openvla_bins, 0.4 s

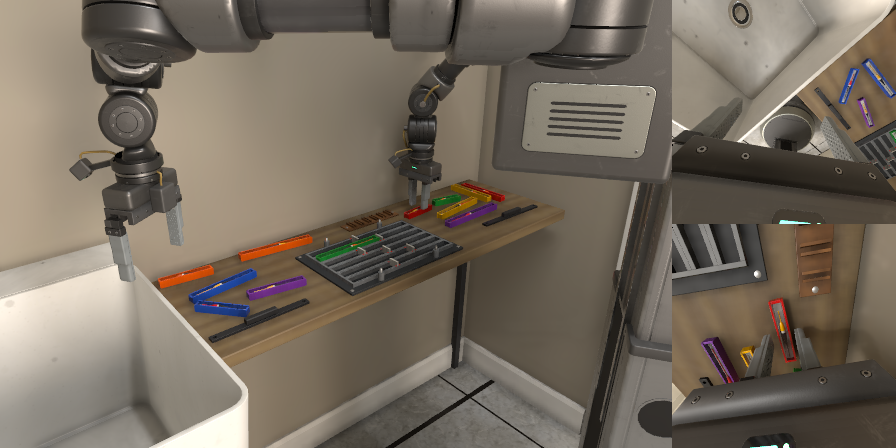R 228 -59 1524, 1 91 41, -67 -29 68, 31. L -274 45 828, 2 91 41, 33 -39 86, 110. Base. Camera 597, -2 -91 -41

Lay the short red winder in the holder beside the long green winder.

128 135 131 128 128 128 72 128 128 128 128 128 128 255 128 128 128
